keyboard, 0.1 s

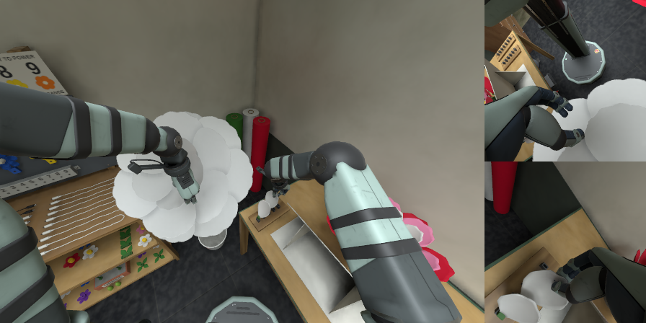R 156 640 419, -24 96 -16, 80 29 53, 0, tips 13 32 104, 20 42 105, 6 41 105, -9 36 47. L -181 429 290, -31 86 40, -58 -51 64, 31, tips 13 -18 104, 20 -61 106, 5 -61 105, -8 -34 55. Base. Camera 826, 0 71 71, 100 0 0

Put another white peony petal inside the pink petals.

R> d8 r15 w5
